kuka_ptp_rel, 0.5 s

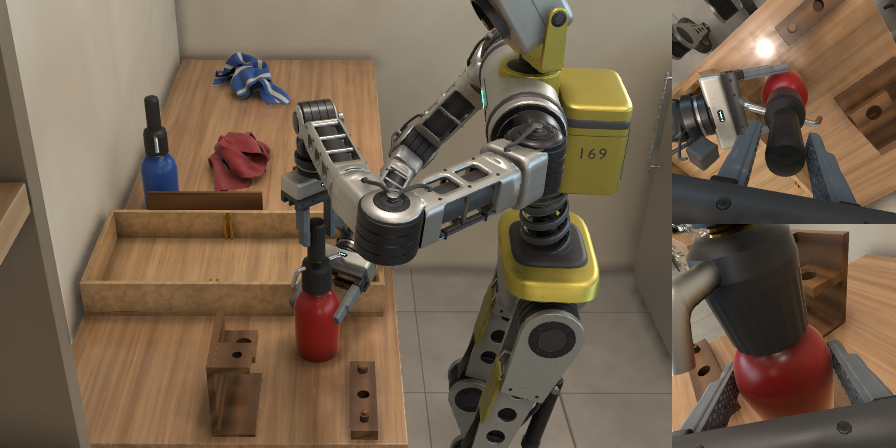R joints 35 14 -79 96 9 -24 -150, 384 175 94, 40 84 -37, 90 -43 0, 79. L joints 90 49 -84 118 -87 95 -158, 383 175 249, 0 0 -100, 72 69 0, 42. Torso joints 474. Base. Camera 241 1470 1070, 7 -85 -52, -100 -9 0

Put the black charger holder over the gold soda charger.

R: PTP_REL {A1 0.14, A2 0.05, A3 0.00, A4 0.27, A5 0.11, A6 -0.25, A7 0.04}
R: GRIP(70.0)
L: PTP_REL {A1 0.43, A2 -0.12, A3 -0.10, A4 -0.09, A5 0.30, A6 0.20, A7 56.54}
SET_torso({t1 -1.5})
